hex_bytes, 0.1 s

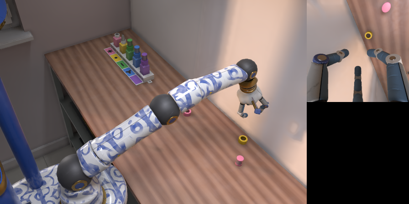R 398 888 907, 32 93 19, -89 22 40, 49, tips 0 -32 147, 28 16 146, -28 16 147. Base. Camera 1110, 0 69 73, 100 -1 0

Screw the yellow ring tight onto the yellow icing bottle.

817816880800800800A81800800800800800800800800800800800800
